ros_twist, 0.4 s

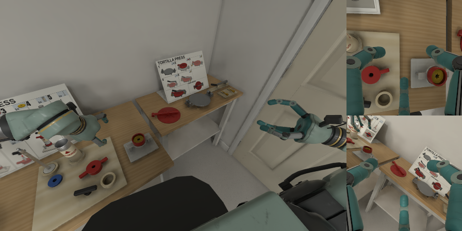R 277 -439 270, 79 60 -7, 60 -80 -4, 91, tips 0 -58 147, 45 26 147, -45 26 147. L 523 149 162, 53 -6 -84, 59 -68 43, 77, tips 0 50 147, 39 -22 147, -39 -23 147. Base. Camera 101 -31 575, 68 -25 -69, -35 -94 0

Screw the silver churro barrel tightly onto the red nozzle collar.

right_twist: {linear: {x: 0.000, y: 0.001, z: 0.000}, angular: {x: 0.00, y: 0.00, z: 0.00}}
right_gripper: {position: 0.086}
right_thumb: {thumb_x: 0.000, thumb_y: 0.009, thumb_z: 0.000}
right_index: {index_x: -0.003, index_y: 0.000, index_z: 0.000}
right_middle: {middle_x: 0.003, middle_y: 0.000, middle_z: 0.000}
left_twist: {linear: {x: 0.025, y: 0.176, z: 0.028}, angular: {x: -0.41, y: 0.62, z: 1.00}}
left_gripper: {position: 0.063}
left_thumb: {thumb_x: 0.000, thumb_y: -0.018, thumb_z: -0.002}
left_index: {index_x: -0.014, index_y: 0.009, index_z: -0.003}
left_middle: {middle_x: 0.018, middle_y: 0.010, middle_z: -0.003}
cmd_vel: {linear: {x: 0.000, y: 0.000}, angular: {z: 0.000}}
